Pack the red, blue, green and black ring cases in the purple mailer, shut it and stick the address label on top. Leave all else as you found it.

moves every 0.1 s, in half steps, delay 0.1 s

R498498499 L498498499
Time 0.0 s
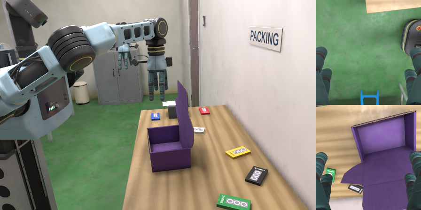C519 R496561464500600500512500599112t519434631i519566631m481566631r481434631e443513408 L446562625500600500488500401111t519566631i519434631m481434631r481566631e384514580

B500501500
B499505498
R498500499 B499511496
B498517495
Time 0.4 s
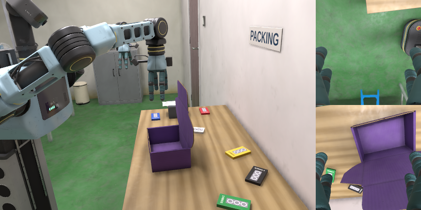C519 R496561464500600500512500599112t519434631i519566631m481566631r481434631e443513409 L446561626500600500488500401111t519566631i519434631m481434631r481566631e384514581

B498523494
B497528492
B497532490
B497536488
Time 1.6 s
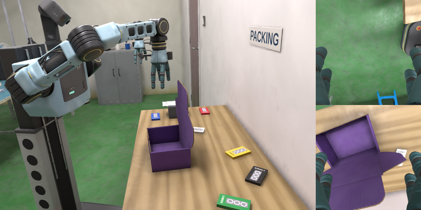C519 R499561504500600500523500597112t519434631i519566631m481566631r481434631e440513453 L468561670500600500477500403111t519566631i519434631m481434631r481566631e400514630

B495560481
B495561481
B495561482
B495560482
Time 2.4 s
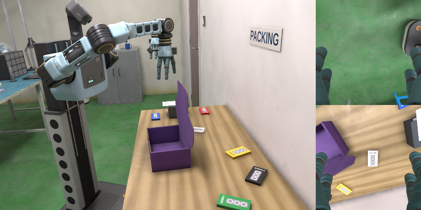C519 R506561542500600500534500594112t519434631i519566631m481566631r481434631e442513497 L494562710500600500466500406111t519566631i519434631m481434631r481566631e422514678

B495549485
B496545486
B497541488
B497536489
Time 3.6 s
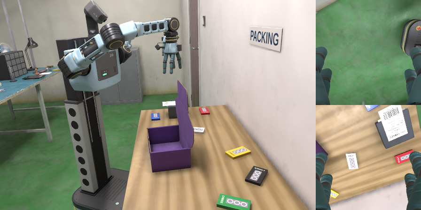C519 R514561569500600500541500591112t519434631i519566631m481566631r481434631e447513532 L516562738500600500458500409111t519566631i519434631m481434631r481566631e443514714

hold
hold
hold
R483522508500494500500t500504500i500497500m500497500r500503500
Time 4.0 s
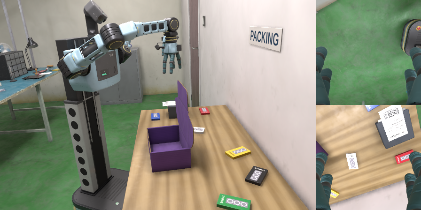C519 R514561569500600500541500591112t519434631i519566631m481566631r481434631e447513532 L516561738500600500458500409111t519566631i519434631m481434631r481566631e443514714

R467550516500488500500t500510503i500485504m500485504r500515504
R449584526500480500500t500503500i500496500m500496500r500504500
R434610534500474500500t500511502i500483503m500483503r500517503
R424626542500470500500t500498499i500504499m500504499r500496499
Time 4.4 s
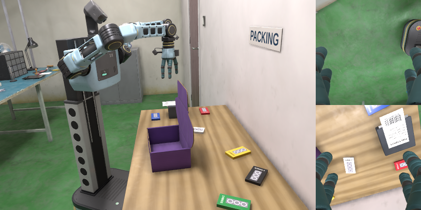C519 R509569572500600499535501594101t519441632i519558633m481558633r481442633e446514529 L515562738500600500458500409111t519566631i519434631m481434631r481566631e443514714

R418634546502466500500t500508501i500486501m500486501r500514501
R416636546502466500500t500494498i500508497m500508497r500492497
R416636546502466500500
R421636547502466501500
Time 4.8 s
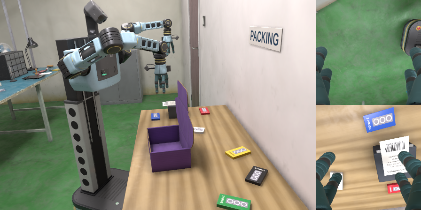C519 R497591579500600499518501598095t519443632i519554633m481554633r481446633e446517524 L516562738500600500458500409111t519566631i519434631m481434631r481566631e443514714

R429634549502466501500
R444622544500470502500
R464602537500476500500
R479566523i500501500m500501500r500499500
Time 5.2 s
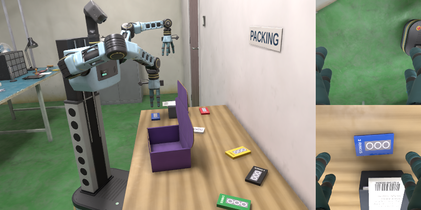C519 R487612587500600499500501600106t519439631i519561631m481561631r481439631e450524527 L516562738500600500458500409111t519566631i519434631m481434631r481566631e443514714

hold
R495512503
hold
hold
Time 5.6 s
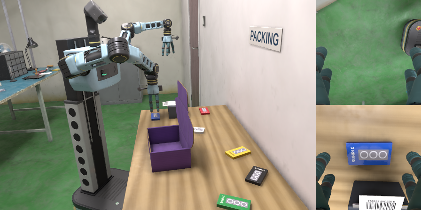C519 R486618589500600499496501600107t519439631i519562631m481562631r481438631e452528529 L516562738500600500458500409111t519566631i519434631m481434631r481566631e443514714

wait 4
R495498497
hold
hold
R498498499
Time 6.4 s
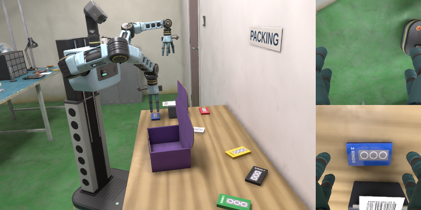C519 R485618589500600500496500600107t519439631i519562631m481562631r481438631e452528529 L516562738500600500458500409111t519566631i519434631m481434631r481566631e443514714

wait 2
R498520500
R497542503
R495560503502498500500
R495566503
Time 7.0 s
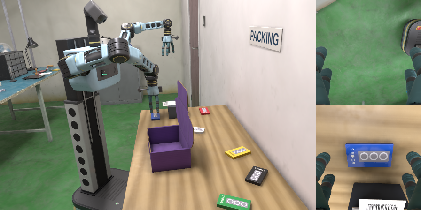C519 R485621589500600499496501600107t519439631i519562631m481562631r481438631e453529530 L515562738500600500458500409111t519566631i519434631m481434631r481566631e443514714

R496562501
R496552501
R498534499
hold
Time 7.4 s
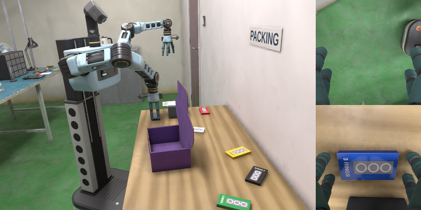C519 R485631589500600500495500600107t519439631i519562631m481562631r481438631e454535532 L516562738500600500458500409111t519566631i519434631m481434631r481566631e443514714

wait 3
R498502499
R498506499
hold
hold
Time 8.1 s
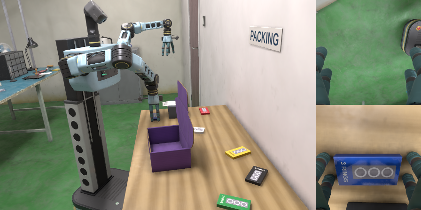C519 R485633589500600500495500600107t519438631i519562631m481562631r481438631e455536532 L515562738500600500458500409111t519566631i519434631m481434631r481566631e443514714

hold
R500500500t500512500i500488500m500488500r500512500 L510520481500494500500t500488500i500512500m500512500r500488500
R502498500t500504501i500495501m500495501r500505501 L524546462500488500500
Rt500504501i500493502m500493502r500507502 L543578437500480500500t500489500i500511500m500511500r500489500
Rt500504501i500494501m500494501r500506501 L555600417500472500500t500489500i500511500m500511500r500489500
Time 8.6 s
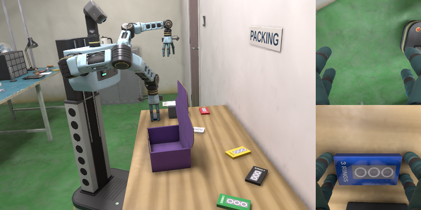C519 R485633589500600500495500600097t519444631i519557631m481557631r481443631e455537532 L517564736500600500461500408098t519557632i519442632m481442632r481558632e444514714

L564612403500466500500t500489500i500511500m500511500r500489500
L570614393500464498500t500490500i500511500m500511500r500489500
L572612387500460498500t500499500i500502500m500502500r500498500
R498496499i500497500 L573606380500458498500t500497500i500505500m500505500r500495500
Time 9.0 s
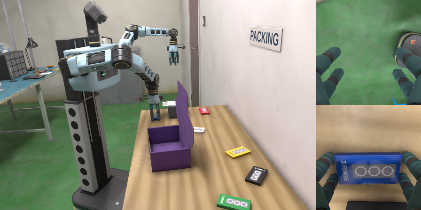C519 R486633589500600500495500600092t519445632i519554632m481553632r481446632e455537532 L527581722499600500477500403073t519544631i519455631m481455631r481545632e451518715

R499472496 L573600374500454498500t500499500i500501500m500501500r500499500
R499446488 L574592370500452498500t500496500i500505500m500505500r500495500
R500428457r500504501 L570580369499450496500t500498500i500502500m500502500r500498500
R503424423500498500500 L565570374499448496500t500497500i500505500m500505500r500495500e580712473
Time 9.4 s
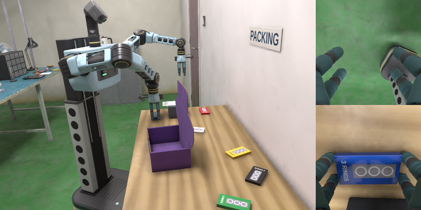C519 R486630589500600500495500600091t519446632i519553632m481553632r481446632e454534531 L539598702498600501500501400067t519542631i519458632m481458632r481542632e465529714

R505432388 L565560372499444496500t500500499i500501500m500501500r500499500e579716443
R506440365i500497501 L570550358499440496500e591686405
R508448348500498502500m500497500r500503500 L572540342501438498500t500501500
R509454338 L572532331501436498500
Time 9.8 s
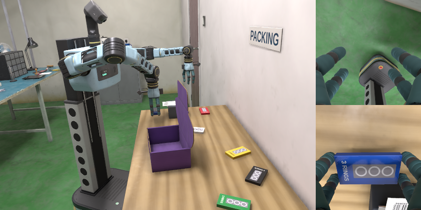C519 R487619574501600500494500600090t519446632i519553632m481553632r481447632e448527518 L549609683499600499529500404063t519540631i519460632m481460632r481539632e478560708

R509460336500498500500 L567524328501436498500
R511464335498498500500 L563518329501434498500
R513466335 L557514331501432498500
R515468334498498500500 L553514330501430498500
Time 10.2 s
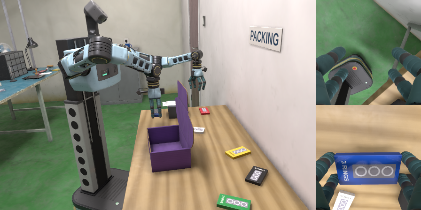C519 R489612549501600501493499600090t519446632i519553632m481553632r481447632e436524502 L560614656499600499561500420064t519541631i519460632m481460632r481540632e492573687

R519472333498498500500 L542514326501428498500
R521476333e452510460 L531514324501426498500
R523480333498498500500 L509514325501424498500
R525484332498498500500 L485514329501422498500
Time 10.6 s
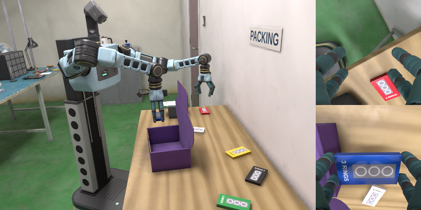C519 R492607523500600501492499600090t519446632i519553632m481553632r481447632e426526493 L568617629499600499587500450064t519541631i519460632m481460632r481540632e500573663

R527486334498498500500 L463512349501428498500
R527492335498498500500i500498500 L447506379501438498500
R525498352 L451502421500458498500
R520506376498498499500 L468500460500476500500
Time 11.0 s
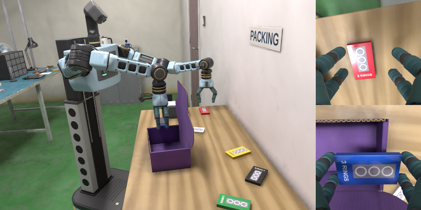C519 R496605496500600501490499600090t519446632i519553632m481553632r481447632e422529490 L564619604500600500599500488064t519541631i519460632m481460632r481540632e500573647

R513508415 L484500485
R508506453
hold
hold
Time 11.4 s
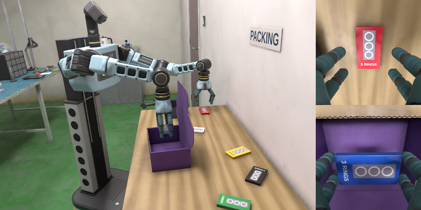C519 R499606480500600501489499599090t519446632i519553632m481553632r481447632e424533490 L560620599500600501600500498064t519541631i519460632m481460632r481540632e499574645

hold
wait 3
R499498502 L497498503
Rt500501500 L495498503
Rm500497501
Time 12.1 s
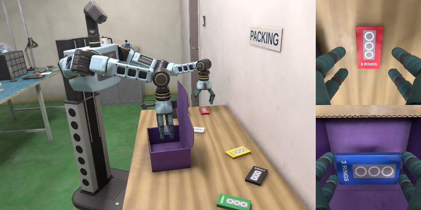C519 R499606479500600500489500599090t519446632i519553632m481553632r481447632e425534490 L560620599500600500600500498064t519541631i519460632m481460632r481540632e500574645

R499498502
hold
hold
R497520503
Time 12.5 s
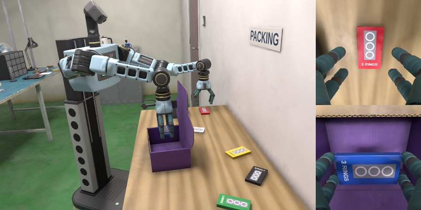C519 R499606480500600500489500599090t519446632i519553632m481553632r481447632e425534490 L560619599500600500600500498064t519541631i519460632m481460632r481540632e499575645

R497544503
R497574503
R497592503498498500500
R497598503
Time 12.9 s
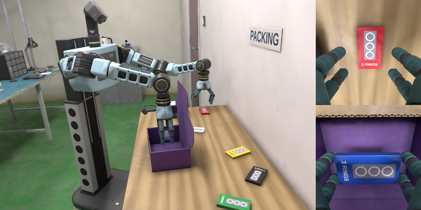C519 R499614480500600500489500599090t519446632i519553632m481553632r481447632e426536490 L560619599500600500600500498064t519541631i519460632m481460632r481540632e499575646

R497592503
R496578501500500500500
R496562501
R496538501
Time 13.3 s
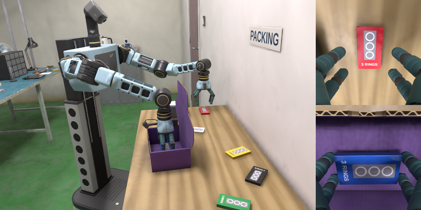C519 R499628480500600500489500599090t519446632i519553632m481553632r481447632e428543491 L560619599500600500600500498064t519541631i519460632m481460632r481540632e499575646

R499520502
R499506502
hold
hold
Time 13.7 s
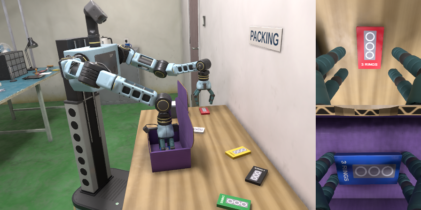C519 R499632480500600500489500599090t519446632i519553632m481553632r481447632e429546492 L560619599500600500600500498064t519541631i519460632m481460632r481540632e499575646

hold
R498500500m500498500r500502500 L500526500i500499500m500499500r500501500
R498502500i500499500m500499500r500501500 L501554498
Rt500499500i500501500m500501500r500499500 L503574495
Rt500496500i500503500m500503500r500497500 L501576496
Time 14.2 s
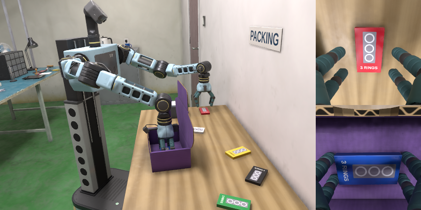C519 R499632480500600500489500599091t519446632i519553632m481553632r481446631e429546492 L560624599500600500600500498064t519541631i519460632m481460632r481540632e499575645

Rt500494500i500505500m500505500r500495500 L500554498498500499500
R497496503t500492500i500509500m500509500r500491500 L498530500
R497472503t500492499i500510499m500511499r500493500e502482501
R496440501t500493498i500509498m500510498
